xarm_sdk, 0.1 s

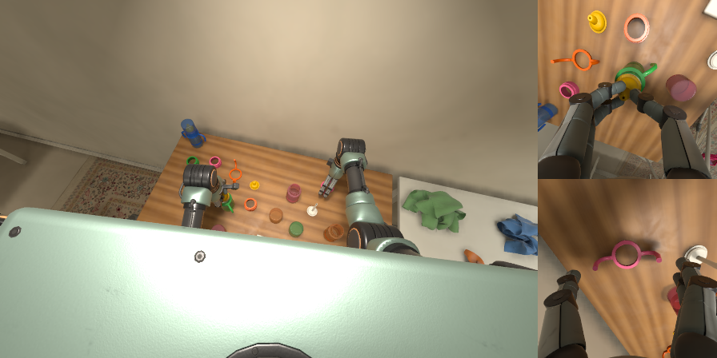R 510 -208 78, 0 0 -100, -91 42 0, 126, tips 0 -76 145, 12 74 147, -12 74 147. L 363 216 147, 16 0 -99, -98 -11 -16, 4, tips 0 11 145, 12 -10 147, -12 -11 147. Base. Camera 113 8 874, 42 5 -91, 12 -99 0
right.set_servo_cartesian([509.7, -207.8, 77.5, 179.9, 0.0, -114.7])
right.set_gripper_position(850)
right.move_thumb(0.0, -75.7, 145.3)
right.move_index(11.5, 73.8, 146.6)
right.move_middle(-11.5, 73.8, 146.8)
left.set_servo_cartesian([363.2, 215.7, 147.4, -170.7, -1.0, -83.5])
left.set_gripper_position(29)
left.move_thumb(0.0, 10.8, 145.3)
left.move_index(11.5, -10.2, 146.7)
left.move_middle(-11.5, -11.0, 146.6)
base.move(0.0, 0.0, 0.0)

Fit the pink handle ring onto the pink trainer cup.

right.set_servo_cartesian([509.7, -207.9, 77.5, 179.9, 0.0, -114.7])
right.move_thumb(0.0, -75.5, 145.3)
right.move_index(11.5, 73.4, 146.5)
right.move_middle(-11.5, 73.8, 146.9)
left.set_servo_cartesian([363.0, 215.4, 146.1, -170.7, -1.0, -83.5])
left.set_gripper_position(0)
left.move_thumb(0.0, 3.9, 142.3)
left.move_index(11.5, -5.4, 144.8)
left.move_middle(-11.5, -5.0, 144.4)
base.move(0.0, 0.1, 0.0)
